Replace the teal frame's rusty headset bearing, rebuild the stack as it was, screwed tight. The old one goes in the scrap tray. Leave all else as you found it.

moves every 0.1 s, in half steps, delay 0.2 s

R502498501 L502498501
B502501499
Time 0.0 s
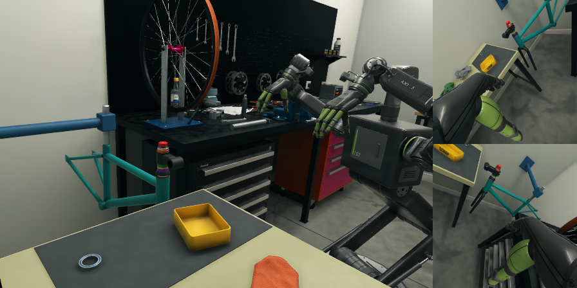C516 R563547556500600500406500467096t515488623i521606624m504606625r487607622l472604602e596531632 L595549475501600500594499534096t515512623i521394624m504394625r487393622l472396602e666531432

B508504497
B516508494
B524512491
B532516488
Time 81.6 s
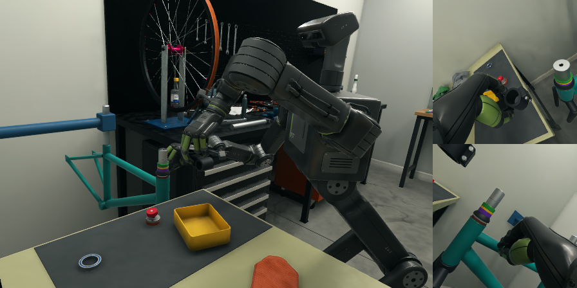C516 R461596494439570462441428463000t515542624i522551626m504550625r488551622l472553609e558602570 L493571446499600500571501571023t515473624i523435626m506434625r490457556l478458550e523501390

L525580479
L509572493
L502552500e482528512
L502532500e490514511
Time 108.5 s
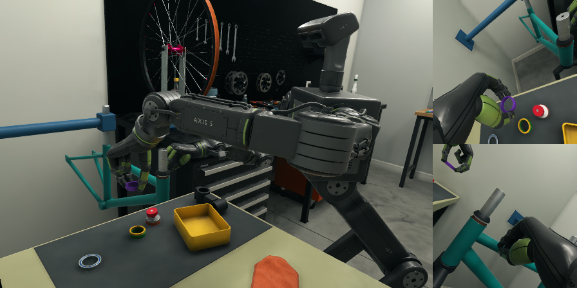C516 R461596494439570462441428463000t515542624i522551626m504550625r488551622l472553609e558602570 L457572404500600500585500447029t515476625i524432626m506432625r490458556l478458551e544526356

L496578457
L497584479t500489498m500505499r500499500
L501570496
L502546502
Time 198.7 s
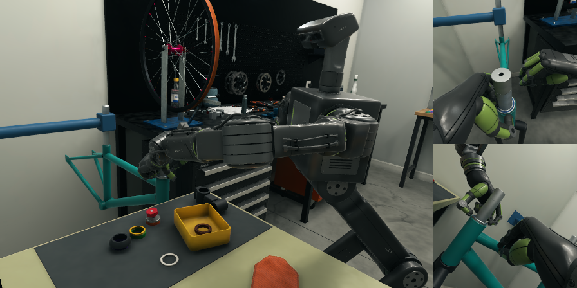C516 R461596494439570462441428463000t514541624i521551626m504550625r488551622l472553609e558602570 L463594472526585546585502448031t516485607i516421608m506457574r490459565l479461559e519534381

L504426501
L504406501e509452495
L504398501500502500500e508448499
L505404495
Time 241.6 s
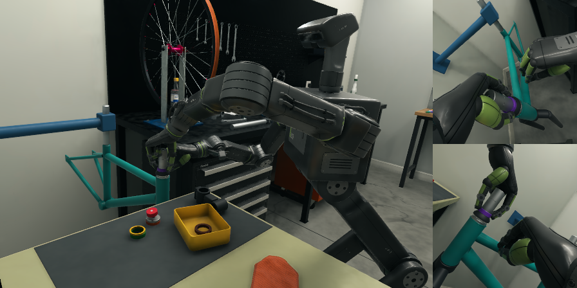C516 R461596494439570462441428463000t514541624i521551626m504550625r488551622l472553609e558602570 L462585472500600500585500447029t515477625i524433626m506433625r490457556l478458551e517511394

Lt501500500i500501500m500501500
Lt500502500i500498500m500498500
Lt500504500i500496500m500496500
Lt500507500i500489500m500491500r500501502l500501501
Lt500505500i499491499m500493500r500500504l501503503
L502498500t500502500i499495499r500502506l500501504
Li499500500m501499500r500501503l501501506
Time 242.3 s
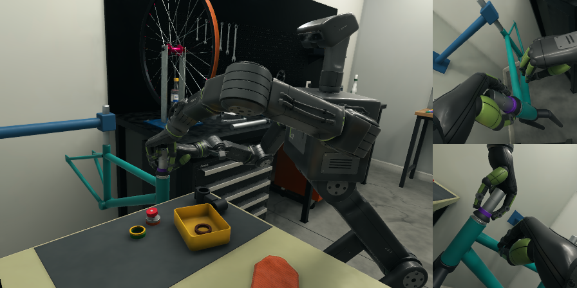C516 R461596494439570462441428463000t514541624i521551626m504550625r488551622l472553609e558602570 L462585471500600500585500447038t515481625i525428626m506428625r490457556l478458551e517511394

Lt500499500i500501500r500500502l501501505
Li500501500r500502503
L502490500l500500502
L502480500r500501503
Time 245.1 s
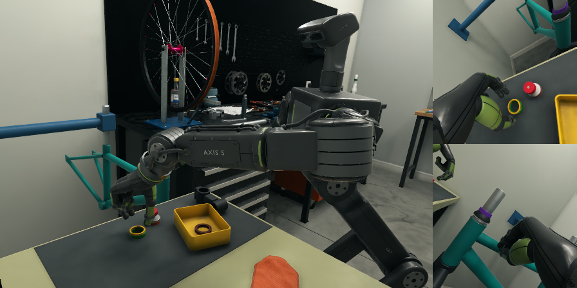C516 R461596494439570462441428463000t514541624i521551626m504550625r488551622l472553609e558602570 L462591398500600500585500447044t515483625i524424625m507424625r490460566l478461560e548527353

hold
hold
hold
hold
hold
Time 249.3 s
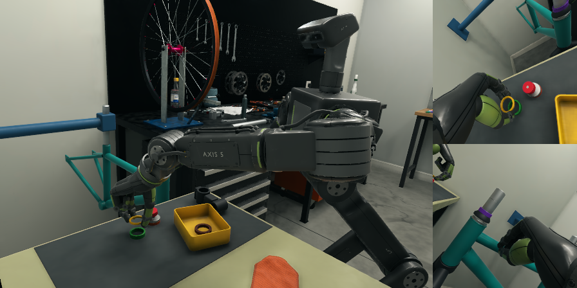C516 R461596494439570462441428463000t514541624i521551626m504550625r488551622l472553609e558602570 L462587399500600500585500447029t515475625i524432626m507431626r490458558l478459553e549525354

L503424565e481458520
L503446589e470460528
L503466604e460464537
L505476610e455466544
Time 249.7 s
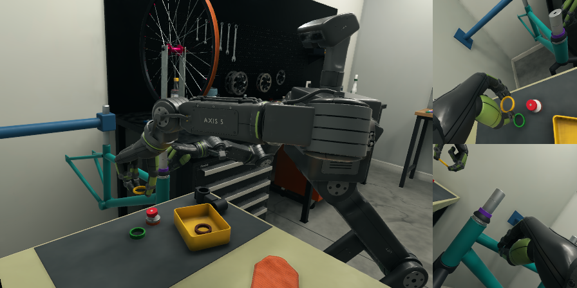C516 R461595494439570462441428463000t514541624i521551626m504550625r488551622l472553609e558602570 L462572411500600500585500447029t515475625i524432626m507431626r490458557l478459553e545517357

L504478612e452468550
L504478612e452468556
L504480612e453468560
L505480610e454468566
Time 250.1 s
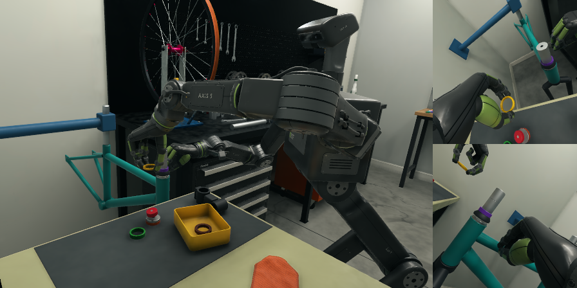C516 R461596494439570462441428463000t514541624i521551626m504550625r488551622l472553609e558602570 L462568435500600500585500447029t515475625i524432626m507431626r490458557l478459553e535510368

L503480609e458470571
L503482606e461472575
L504484598
L505496577
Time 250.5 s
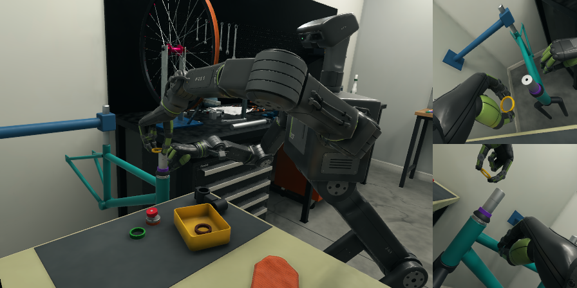C516 R461596494439570462441428463000t514541624i521551626m504550625r488551622l472553609e558602570 L462564456500600500585500447029t515476625i524432626m507431626r490458557l478459553e528505379

L504512555
L502520529
L501522510
L502514500
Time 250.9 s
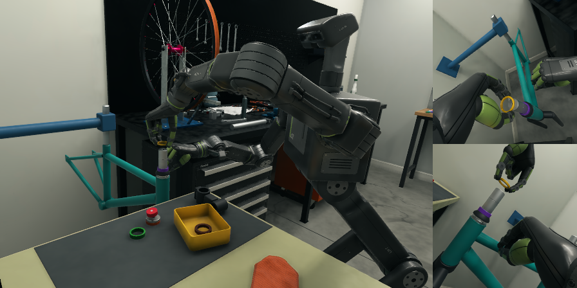C516 R461596495439570462441428463000t514541624i521551626m504550625r488551622l472553609e558602570 L463566472500600500585500447029t515476625i524432626m507431626r490458557l478459553e521502393

hold
hold
hold
Lt502490498
L503498496
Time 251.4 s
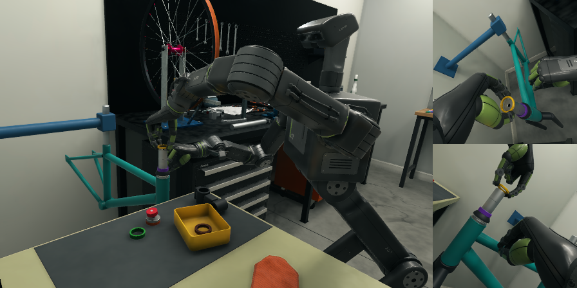C516 R461596494439570462441428463000t514541624i521551626m504550625r488551622l472553609e558602570 L463568472500600500585500448029t515476625i524432626m507431626r490458557l478459553e520503393

hold
hold
L502498498
hold
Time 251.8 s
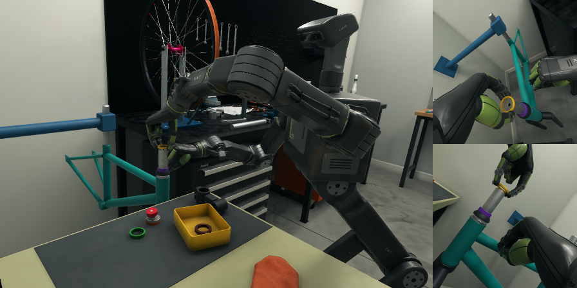C516 R461596494439570462441428463000t514541624i521551626m504550625r488551622l472553609e558602570 L463568472500600500585500447029t516476625i524432626m507432626r490458557l478459553e520503393

hold
L500500498
L500502498
L502502498
L502502498
L502504498
L502504500
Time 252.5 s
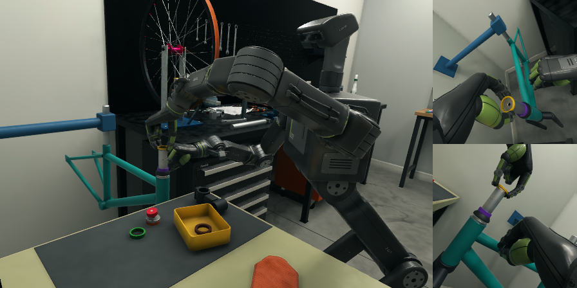C516 R461596494439570462441428463000t514541624i521551626m504550625r488551622l472553609e558602570 L463568471500600500585500447029t516476625i524432626m507432626r490458557l478459553e520504393

L502504500
L502504500t500490498
L502502498
L502500498
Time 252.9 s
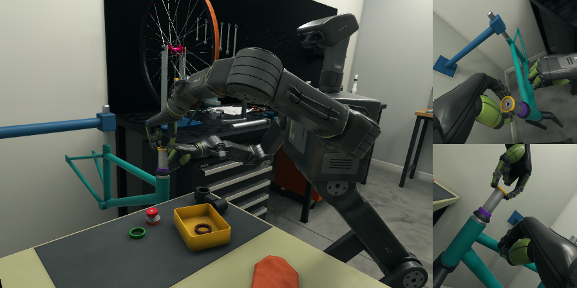C516 R461596494439570462441428463000t514541624i521551626m504550625r488551622l472553609e558602570 L462570471500600500585500447029t516476625i524432626m507432626r490458557l478459553e520505393

hold
hold
L502508498e499498504
L502520498
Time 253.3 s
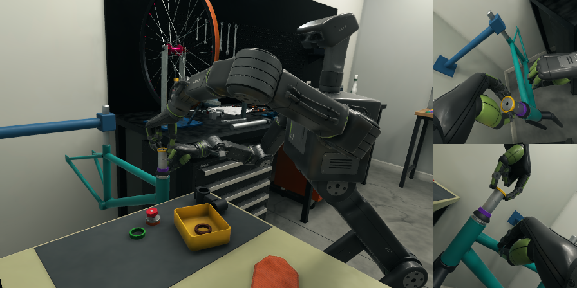C516 R461596494439570462441428463000t514541624i521551626m504550625r488551622l472553609e558602570 L462570471500600500585500447029t515476625i524432626m507432626r490458557l478459553e520505393

L502538498
L502550498
L500546498
L500534498
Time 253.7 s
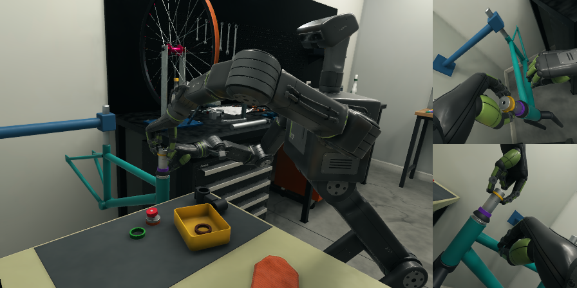C516 R461596495439570462441428463000t514541624i521551626m504550625r488551622l472553609e558602570 L463576471500600500585500447029t515476625i524432626m507432626r490458557l478459553e518507394

L502522498
L502514498
L502508498
hold
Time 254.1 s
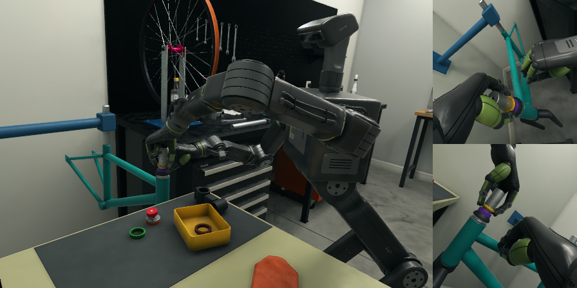C516 R461596494439570462441428463000t514541624i521551626m504550625r488551622l472553609e558602570 L463583471500600500585500447029t515476625i524432626m507432626r490458557l478459553e517510394

hold
Lt499492499i499504499m500504499
Lt500498500i500501500m500501500
Lt500501500i500499500m500499500
Lt500503500i500497500m500497500
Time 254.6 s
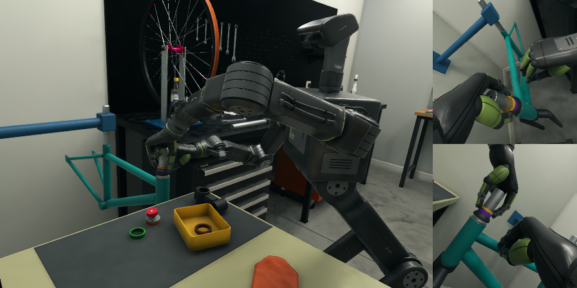C516 R461596494439570462441428463000t514541624i521551626m504550625r488551622l472553609e558602570 L463584471500600500585500447029t515476625i524432626m507432626r490458557l478459553e517511394

Lt500505500i500495500m500495500
Lt500507499i500492499m500492499r500500503l500501502
Lt500504499i500495499m500495499r500501504l501502503
Ll500501505
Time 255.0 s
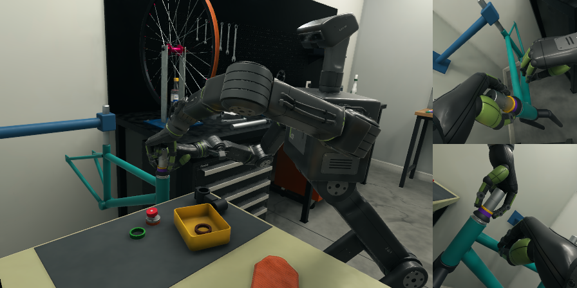C516 R461596494439570462441428463000t514541624i521551626m504550625r488551622l472553609e558602570 L463584471500600500585500447037t515480625i524427626m507428626r490458558l478459553e517511394

Ll500501504
Lr500500502l500500504
L502496500i500501500l500500502
L502486500r500500502
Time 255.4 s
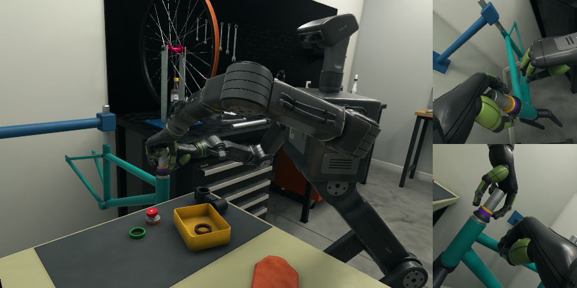C516 R461596494439570462441428463000t514541624i521551626m504550625r488551622l472553609e558602570 L463584471500600500585500447044t515483624i524424625m507424625r490459562l478461558e517511394

L502472500r500500502e506482501
L502446498e512470500
L502426498r500500502e517466496
L503414494e519468493
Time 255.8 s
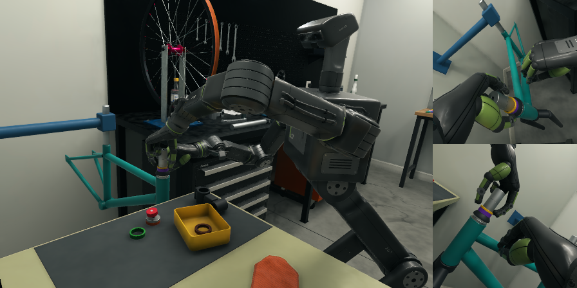C516 R461595494439570462441428463000t514541624i521551626m504550625r488551622l472553609e558602570 L463580471500600500585500447044t515483624i524424625m507424625r490459564l478461559e518507394

L503414490e520470489
L502438472e520482477
L501466448e522496461
L501496421e527512441
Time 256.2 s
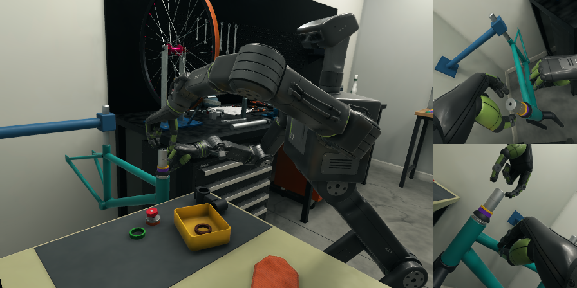C516 R461596494439570462441428463000t514541624i521551626m504550625r488551622l472553609e558602570 L463565471500600500585500447043t515483624i524425625m507424625r490459566l478461559e522502392

L502512403e532524430
L501522393e537530426
L501522391e540534429
L501522391e544534434
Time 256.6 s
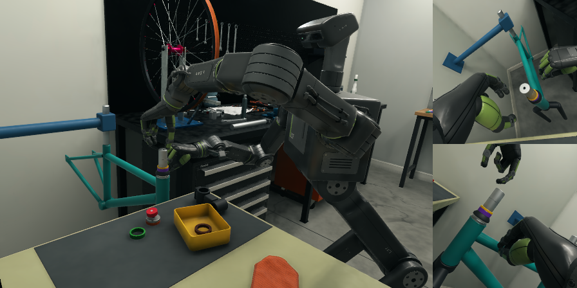C516 R461596494439570462441428463000t514541624i521551626m504550625r488551622l472553609e558602570 L462563452500600500585500447043t515483624i524425625m507424625r490459566l478461559e530505377

L501522391e545534440
L501522393e544536446
L499522393e543536452
L499524393e542536458
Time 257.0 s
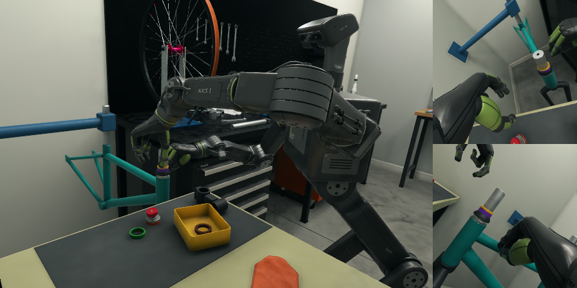C516 R461595494439570462441428463000t514541624i521551626m504550625r488551622l472553609e558602570 L462568429500600500585500447043t515483624i524425625m507424625r490459566l478461559e540513363

L500530399e537536465
L500548413e528536474
L501566434e519536480
L501578462e505530491
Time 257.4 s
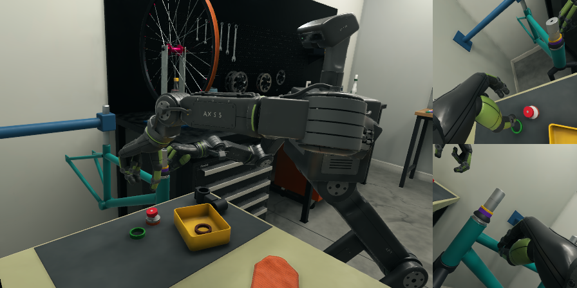C516 R461596494439570462441428463000t514541624i521551626m504550625r488551622l472553609e558602570 L462575406500600500585500447043t515483624i524425625m507424625r490459566l478461559e548520355

L500576484
L500556498
L502534502
L502514502
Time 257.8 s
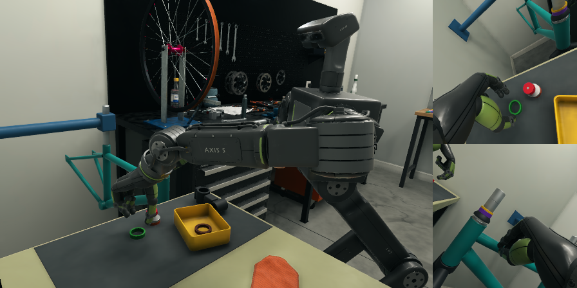C516 R461596494439570462441428463000t514541624i521551626m504550625r488551622l472553609e558602570 L462591399500600500585500447043t515483624i524425625m507424625r490459566l478461559e548526354

hold
hold
hold
hold
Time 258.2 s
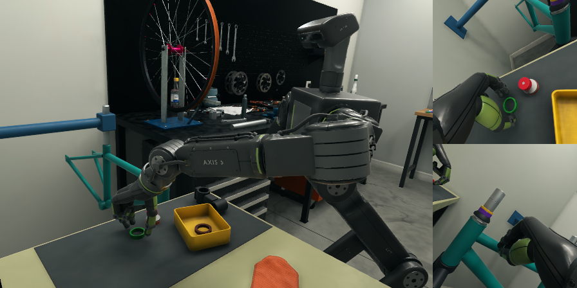C516 R461596494439570462441428463000t514541624i521551626m504550625r488551622l472553609e558602570 L462595399500600500585500447043t515483624i524425625m507424625r490459566l478461559e548527354

L501496504
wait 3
L500504502
L498510500
L498514500
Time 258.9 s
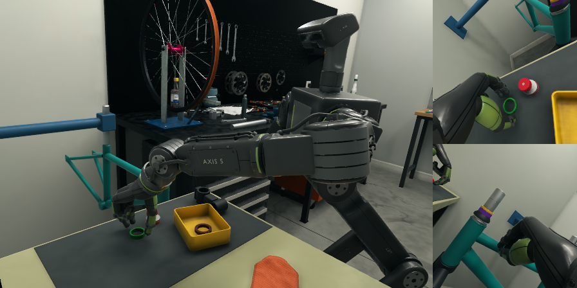C516 R461596494439570462441428463000t514541624i521551626m504550625r488551622l472553609e558602570 L462595399500600500585500447043t515483624i524425625m507424625r490459566l478461559e548527354

L500512500
L502506502
hold
Lt500499500
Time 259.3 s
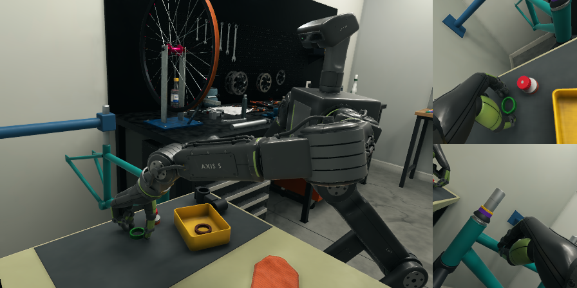C516 R461596494439570462441428463000t514541624i521551626m504550625r488551622l472553609e558602570 L461598399500600500585500447044t515483624i524425625m507424625r490459566l478461559e547528354

hold
Lt500499501
hold
Lt500488500i500511500m500511500
L502500500t500487500
Lt500486499i500511500m499511500
Lt501496499i499499500m499499500l501500500
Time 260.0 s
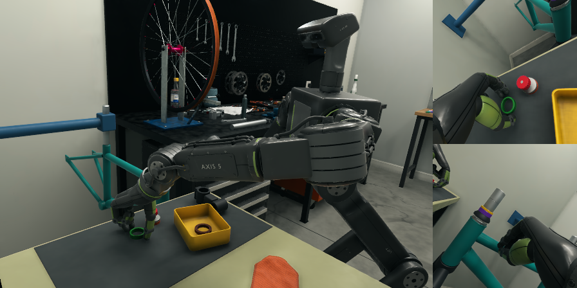C516 R461595494439570462441428463000t514541624i521551626m504550625r488551622l472553609e558602570 L462597399500600500585500447035t514480625i524430625m507429625r490459566l478461559e547528354

Lt501492498i499500500m499501499r500500498l501500499
Lt501490497i499501499r500500497l501500497
Lt501488498i500504499m500505499
Lt500490498i500505499r499500497l501500497
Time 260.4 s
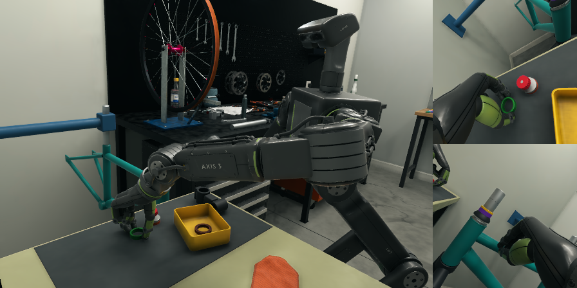C516 R461596494439570462441428463000t514541624i521551626m504550625r488551622l472553609e558602570 L462597399500600500585500447031t515477625i524432626m506431625r490459565l479461559e547528354

Lr499500497
Lm500505498l500500498
Lt500490498i499504499r500500497l500500498
hold
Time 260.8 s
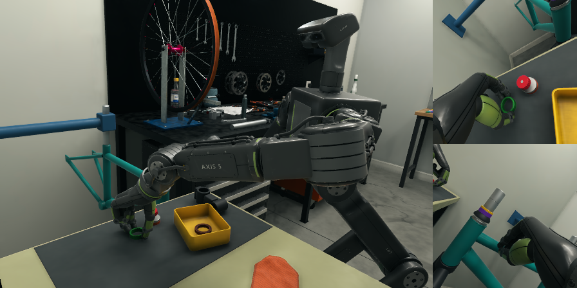C516 R461596494439570462441428463000t514541624i521551626m504550625r488551622l472553609e558602570 L462597399500600500585500447029t515476625i524433625m506432625r490460561l479461555e547528354

L502496502r500499497l500499498
L502488502
L502474500
L502458500t500490498r500499498l500499499
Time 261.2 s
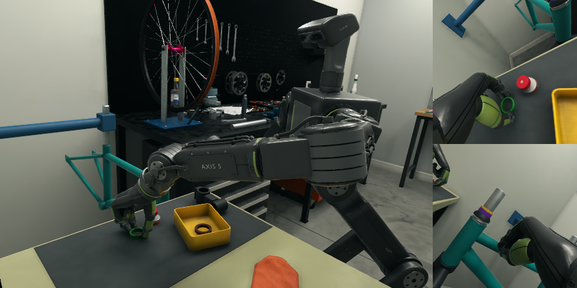C516 R461596494439570462441428463000t514541624i521551626m504550625r488551622l472553609e558602570 L462597399500600500585500447029t515476625i524433625m506432625r490459558l478460553e547528354

L503438505
L502416512e504470503
L502408531e499460508
L502416555e488458516
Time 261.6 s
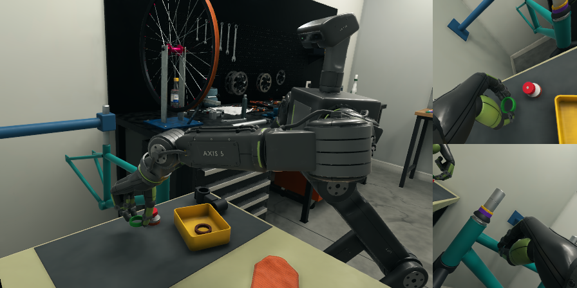C516 R461595494439570462441428463000t514541624i521551626m504550625r488551622l472553609e558602570 L462585400500600500585500448029t514476625i524433625m506432625r490458556l478459551e549524354

L505436581
L504456598
L503470607
L503476609e455462548
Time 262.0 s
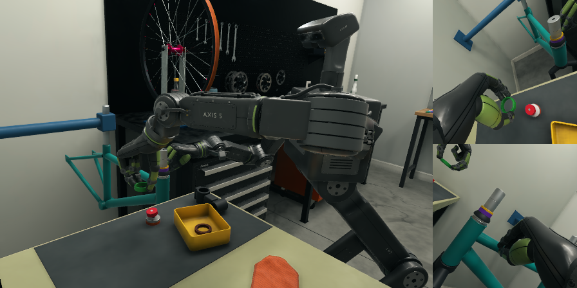C516 R461596494439570462441428463000t514541624i521551626m504550625r488551622l472553609e558602570 L462571412500600500585500447029t514476624i524433625m506432625r490458556l478459551e546518357

L505478610e454460554
L505478610e453466558
L505478610e454468564
L505478610e456470570
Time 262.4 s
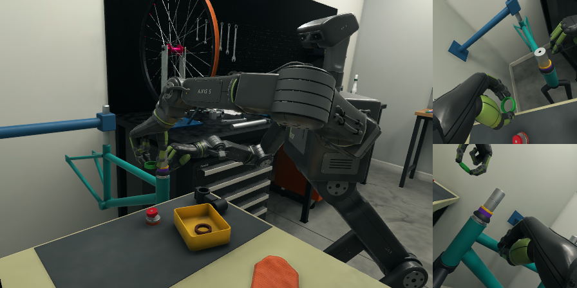C516 R461595494439570462441428463000t514541624i521551626m504550625r488551622l472553609e558602570 L462566439500600500585500447029t514476624i524433625m506432625r490458556l478459551e534508370

L503478606e459472573
L504480602e463476574
L504488587e470484566
L505502567e476492553
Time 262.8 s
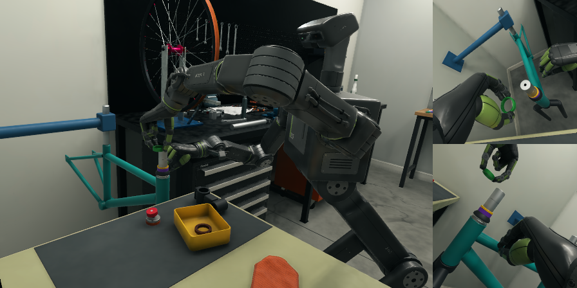C516 R461596494439570462441428463000t514541624i521551626m504550625r488551622l472553609e558602570 L462562462500600500585500448029t514476624i524433625m506432625r490458556l478459551e525502386

L502516541
L502522516
L502520502
hold
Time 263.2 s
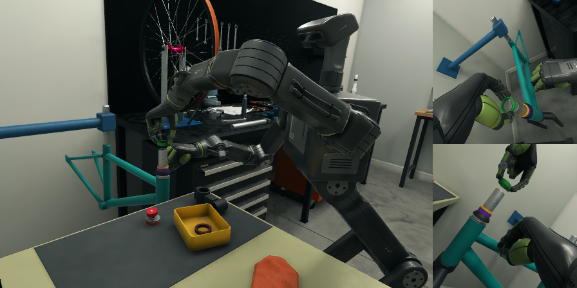C516 R461596495439570462441428463000t514541624i521551626m504550625r488551622l472553609e558602570 L462565472500600500585500448029t514476624i524433625m506432625r490458556l478459551e521501394

hold
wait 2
L502498498
L503498496
hold
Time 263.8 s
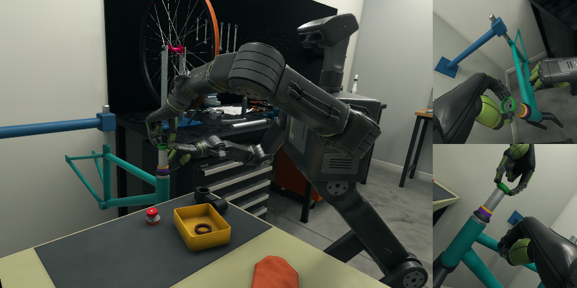C516 R461596494439570462441428463000t514541624i521551626m504550625r488551622l472553609e558602570 L463566472500600500585500447029t514476624i524433625m506432625r490458556l478459551e521502394

hold
L502498498
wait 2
L502500500
L502502500
L502502500
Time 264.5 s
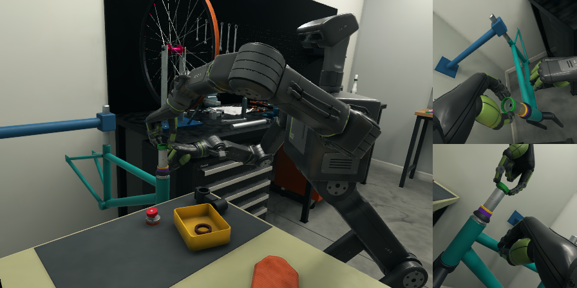C516 R461596494439570462441428463000t514541624i521551626m504550625r488551622l472553609e558602570 L463566472500600500585500447029t514476624i524433625m506432625r490458556l478459551e521502393

L502502500
L502502500
L502504498
L502506498
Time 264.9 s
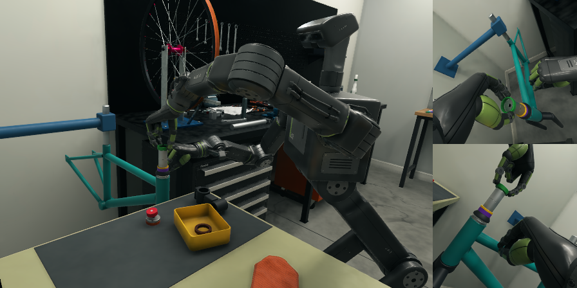C516 R461596494439570462441428463000t514541624i521551626m504550625r488551622l472553609e558602570 L462567472500600500585500447029t514476624i524433625m506432625r490458556l478459551e521503393

L502506498
hold
hold
hold
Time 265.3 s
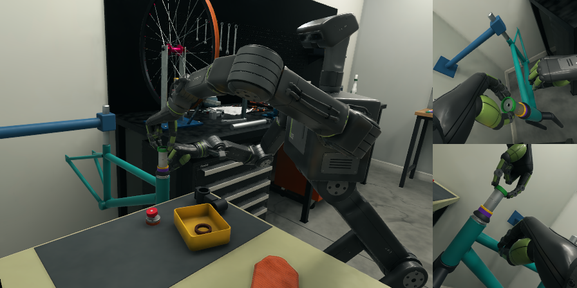C516 R461596494439570462441428463000t514541624i521551626m504550625r488551622l472553609e558602570 L463568472500600500585500447029t514476624i524433625m506432625r490458556l478459551e520503393

L502506498t499491499i499505499m501505499r500499500l500499499
L502518498
L502536498
L500546498e491516505
L500540498e491514507
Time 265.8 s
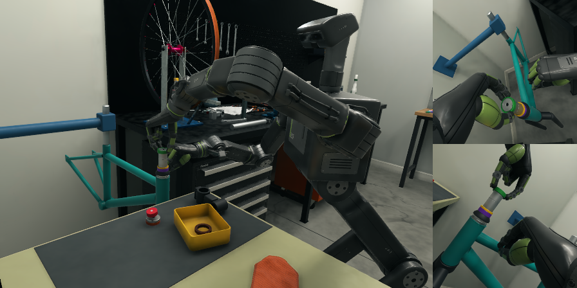C516 R461596494439570462441428463000t514541624i521551626m504550625r488551622l472553609e558602570 L463570472500600500585500447029t513476625i524433625m507431625r490457556l478458551e520504393

L502530498t501490498i499504499e493512503
L502520498
L502514498
L500506498
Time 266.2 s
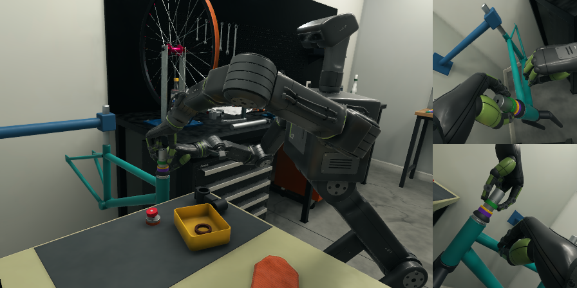C516 R461596494439570462441428463000t514541624i521551626m504550625r488551622l472553609e558602570 L463580472500600500585500447029t513476625i524433625m507431626r490457556l478458551e518508394

hold
hold
Lt501493498i500503499m500504498
Lt500498500i500501500m500501500
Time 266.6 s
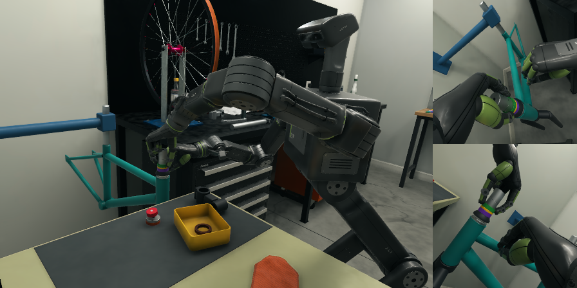C516 R461596494439570462441428463000t514541624i521551626m504550625r488551622l472553609e558602570 L462581472500600500585500447031t514477625i524433625m507431625r490457556l478458551e518508394

Lt500501500i500499500m500499500
Lt500503500i500496500m500497500
Lt500505500i500495500m500495500
Lt501507499i500491500m500492500r500501502l501502503
Lt501504500i500494500m499495500r500502506l500501503
Lr500501504l501502506
Lt501499500r500501503l500501503
